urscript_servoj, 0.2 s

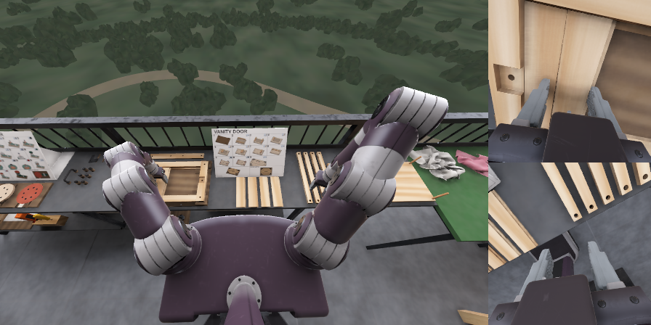R joints 35 40 3 132 5 5 -21, 303 -359 195, 1 0 -100, -33 -94 0, 53. L joints 36 69 26 53 -7 29 -30, 446 480 38, 0 7 -100, -1 -100 -7, 57. Torso joints 827. Base. Camera 12 -1 908, 53 -1 -85, -3 -100 0
servoj([0.6187, 0.6922, 0.0505, 2.3065, 0.0826, 0.0849, -0.3620]) # right
rq_move(111) # right
servoj([0.6234, 1.2111, 0.4550, 0.9322, -0.1144, 0.5048, -0.5296]) # left
rq_move(100) # left
set_torso([0.827])
set_base([0.000, 0.000, 0.0000])

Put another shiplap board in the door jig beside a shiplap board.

servoj([0.6194, 0.6921, 0.0505, 2.3068, 0.0827, 0.0846, -0.3629]) # right
servoj([0.6223, 1.1499, 0.4686, 0.9754, -0.1141, 0.5100, -0.5291]) # left
rq_move(92) # left
set_base([0.000, 0.000, -0.0001])
